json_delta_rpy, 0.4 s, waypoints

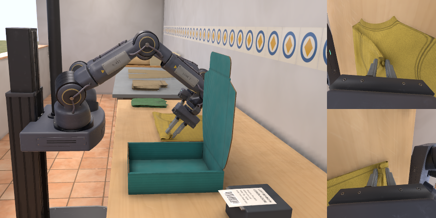R 462 -191 30, -61 0 -79, -79 0 61, 22. L 554 115 31, -47 0 -88, 88 -1 -47, 22. Base. Camera 260 -1449 458, 13 96 -25, 99 -12 3

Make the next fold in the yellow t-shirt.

{"right": {"position": {"x": 7.4, "y": -0.2, "z": 4.5}, "rotation": {"roll": -0.2, "pitch": -2.2, "yaw": 0.0}, "grip": 0.22}, "left": {"position": {"x": 7.8, "y": 0.4, "z": 4.7}, "rotation": {"roll": 0.0, "pitch": -1.9, "yaw": 0.0}, "grip": 0.23}, "base": {"forward": 0.0, "left": -0.2, "turn_left": 0.0}}
